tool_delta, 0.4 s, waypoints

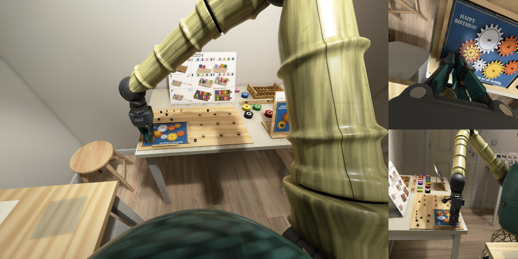R -211 459 428, 1 100 -1, 100 -1 9, 8. Camera 1300, 0 70 71, 100 0 0

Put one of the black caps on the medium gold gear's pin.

R500500506500500500492
